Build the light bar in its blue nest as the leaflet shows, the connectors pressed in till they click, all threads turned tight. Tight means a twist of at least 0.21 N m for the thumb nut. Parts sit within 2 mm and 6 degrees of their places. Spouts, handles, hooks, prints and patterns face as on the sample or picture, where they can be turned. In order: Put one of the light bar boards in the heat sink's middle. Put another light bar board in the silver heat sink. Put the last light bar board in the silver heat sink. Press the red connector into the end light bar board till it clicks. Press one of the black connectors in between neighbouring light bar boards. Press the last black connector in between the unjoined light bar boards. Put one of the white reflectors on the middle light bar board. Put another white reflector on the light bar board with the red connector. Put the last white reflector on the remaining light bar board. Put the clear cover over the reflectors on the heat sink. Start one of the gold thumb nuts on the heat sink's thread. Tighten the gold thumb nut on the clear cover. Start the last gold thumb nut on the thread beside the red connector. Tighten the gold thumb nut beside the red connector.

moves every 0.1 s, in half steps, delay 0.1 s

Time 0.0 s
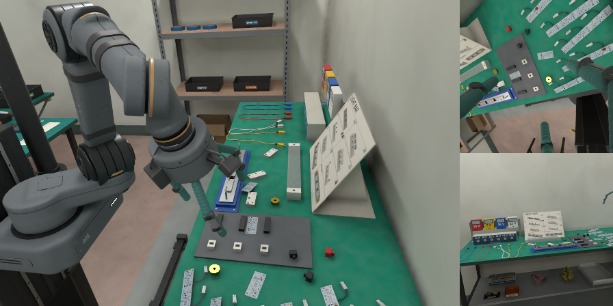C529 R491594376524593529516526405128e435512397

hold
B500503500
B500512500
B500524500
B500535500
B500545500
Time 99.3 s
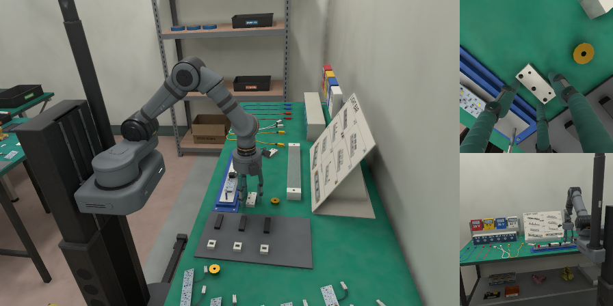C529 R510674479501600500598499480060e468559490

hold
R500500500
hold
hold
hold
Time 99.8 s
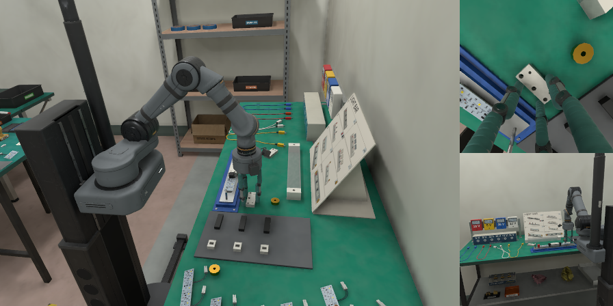C529 R509674479501600500598499480046e468559490

R500500500500500500496
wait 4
R500484502500498500490
R500464504500494500500
R496442516500480502500
R495432528500462502500
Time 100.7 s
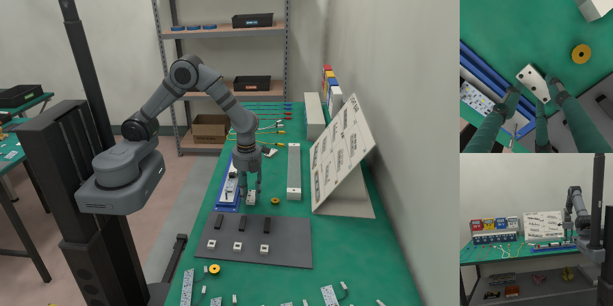C529 R509669480501600500599499484045e465555491

R496448540500446500500
R496474546500436500500
R495490550500432502500
R495498552500430502500
R495500552500430500500
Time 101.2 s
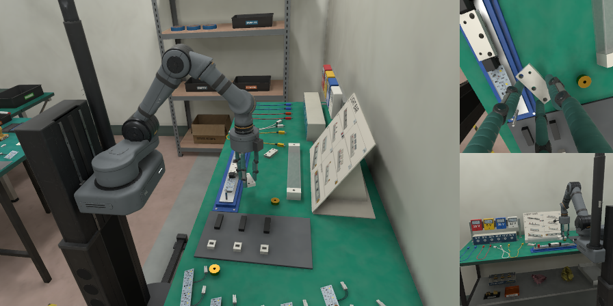C529 R508659492500600499592500539045e460550498

R495500550502430500500
R495500550502430500500e494504524
R495502550502432500500
R493500552500432500500
R495500552500432500500
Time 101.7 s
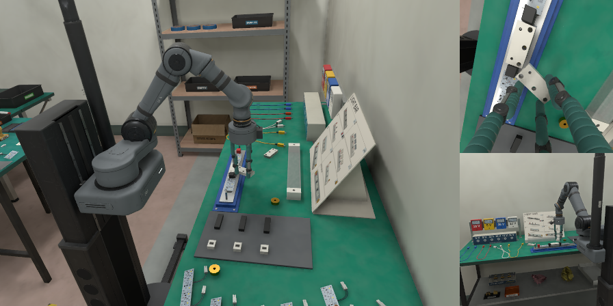C529 R507659504500600500554500584045e459550504

R495500550500432500500
R495500548500432500500
R495500550500430500500
R495500552502430502500
R495500552502430502500
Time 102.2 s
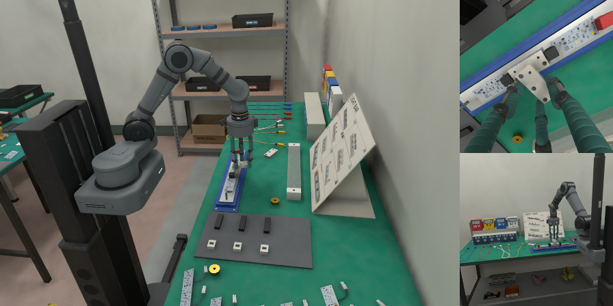C529 R505659518501600499490501600045e458550511

R495500550500432500500
R495500550500432498500
R495500550502430500500
R495500550502430500500e498510524
R495500550500432500500
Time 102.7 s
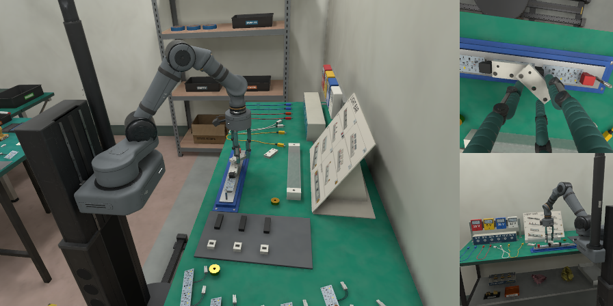C529 R504659534500600500426501567045e458551519

R493500550500434500500
R496500544500438500500
R497502532500454500500
R498502520502472500500
R497502510502488500500
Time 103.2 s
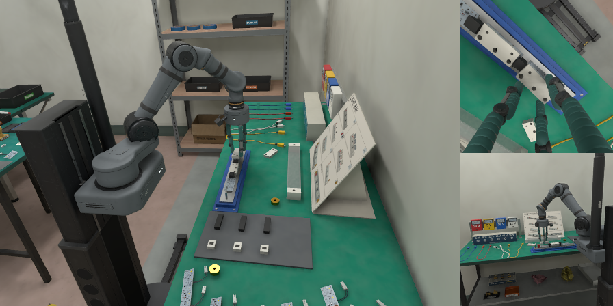C529 R503659544501600499403501523045e458553523

R500502502500496500500
hold
hold
R498498498
R498498496
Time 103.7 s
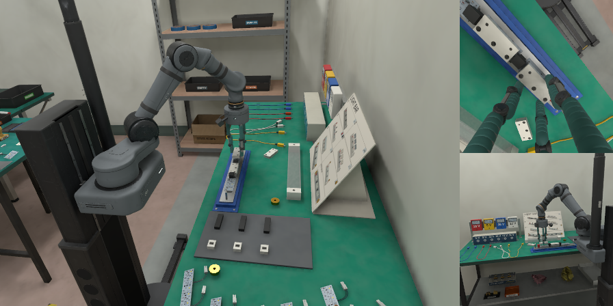C529 R503659546501600500401501517045e458553524

R500502496
R500504498
R500506500
R500506502
R502504502
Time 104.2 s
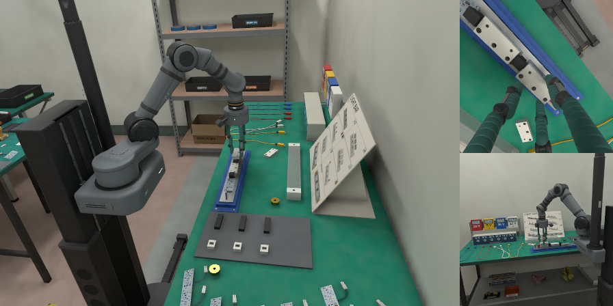C529 R503660545501600499401501517045e459553524

R502504502
R500510500
R498514498
R500516500
R500516500500500498500
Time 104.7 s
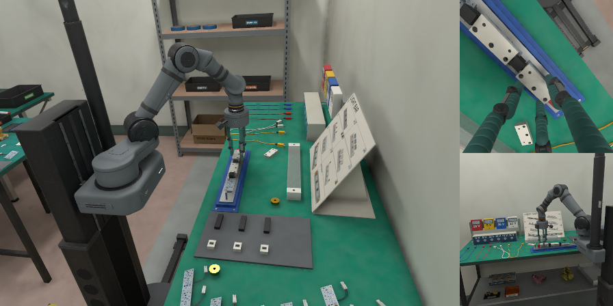C529 R503663545501600499401501517045e460554524

R500510500
hold
hold
R500502500500500500510
hold
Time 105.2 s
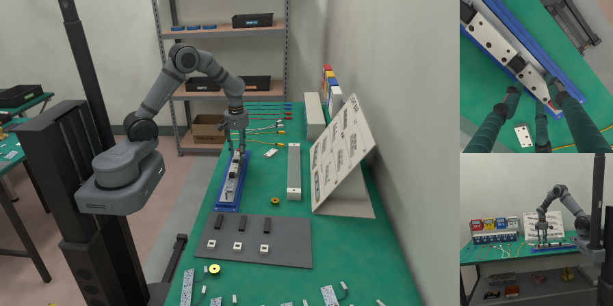C529 R503665545501600500401501517045e460554525

hold
hold
hold
hold
R502484500500500500505
R506470503500502500500
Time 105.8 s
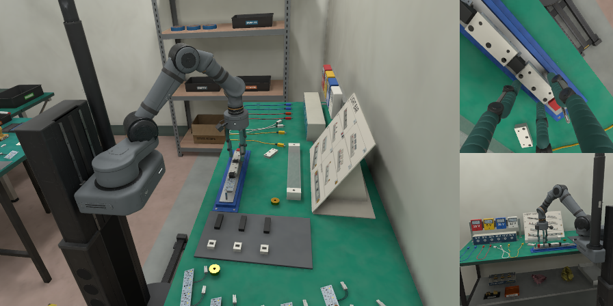C529 R503665545501600500401502517055e460554525

R521470510500508500500
R542478518500516502500
R568490529500526502500
R587498537500532500500
R593504539500534500500
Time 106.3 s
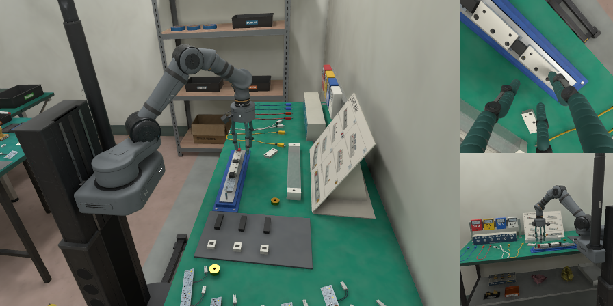C529 R512658549501600499404501529060e465557525

R593510539502536498500
R593528539502534498500
R587546537502532498500
R564548526502524498500
R540536518502514498500
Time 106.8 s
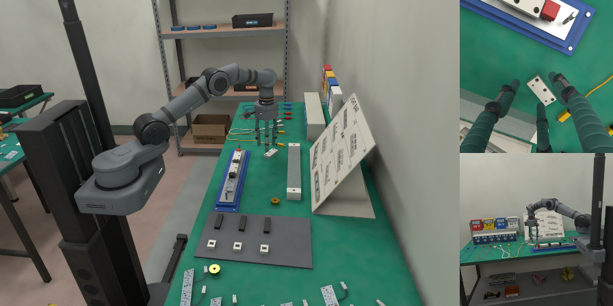C529 R536664559500600499418500558060e486582530

R519516510502506498500
R508506505
hold
hold
hold
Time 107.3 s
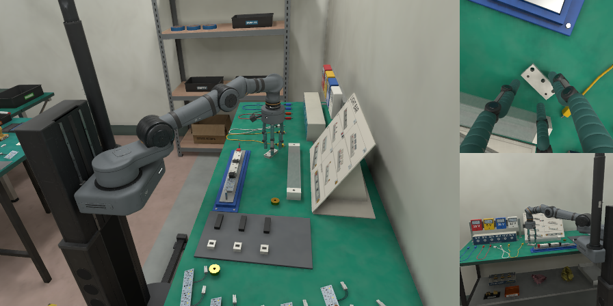C529 R541669561500600499423500563060e492594530

hold
R500504500
R500510500
R500518500
R500522500
R500518500
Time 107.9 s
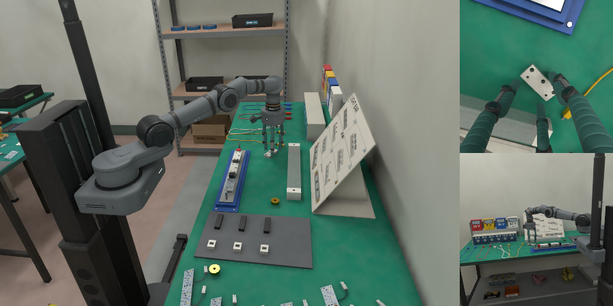C529 R541671561500600499423500563060e491595530

R500512502
R500506500
R500502500
hold
R500500500500500500483
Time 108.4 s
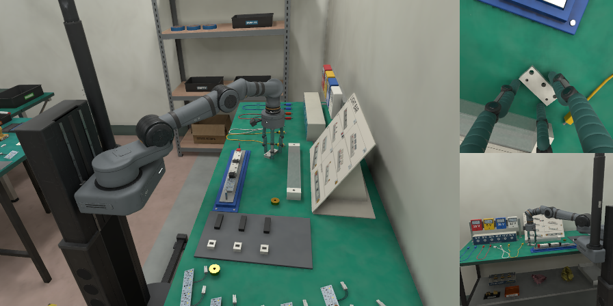C529 R541674561500600500423500563060e491595531

hold
hold
hold
hold
hold
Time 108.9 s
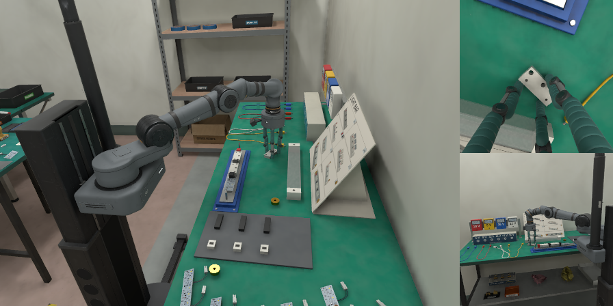C529 R541674561500600500423500563046e491595531

R500500500500500500496
hold
hold
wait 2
R498484500500502500490
R496464496500506500500
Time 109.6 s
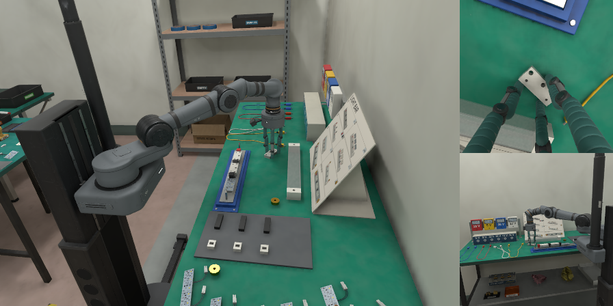C529 R541674561500600500423500563046e491595531

R486442481500522500500
R473432465500538500500
R460446454500552500500
R453470443498562500500e445430485
R452490439498568502500
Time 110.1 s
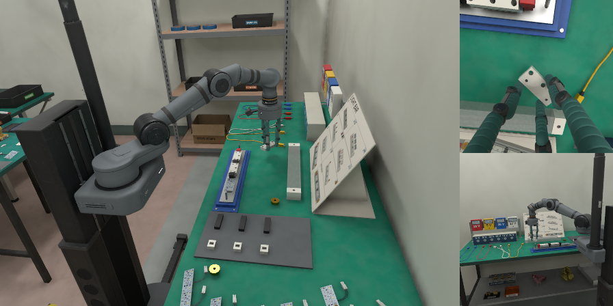C529 R536660555501600501443500582045e484576527

R452498439498570502500
R452502439498570502500
R452502439500570502500
R454500439500568502500
R454500439498568502500
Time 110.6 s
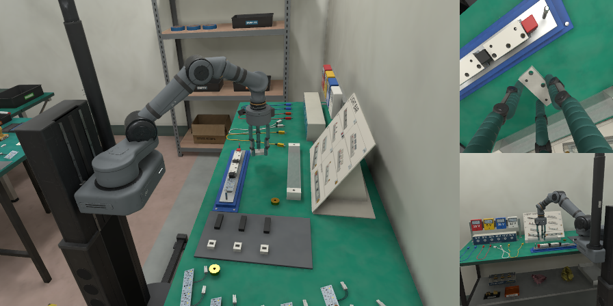C529 R523659538501600501505499600045e470564521

R454500439498570502500
R453500441498570502500
R453500441500568500500
R453500441500568500500e456486474
R454500439500570502500
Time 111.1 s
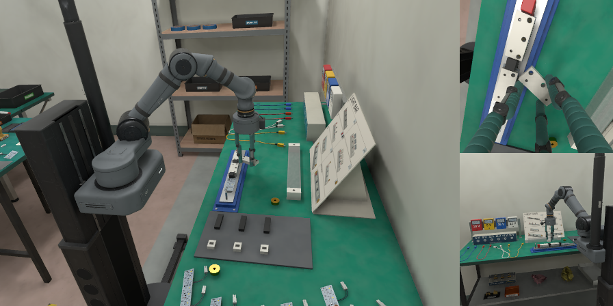C529 R510659522501600501565499576045e459556513

R452500439498570502500
R453500441498568502500
R453500441500568502500
R457500444500566502500e474478475
R459500448498560502500e482476480
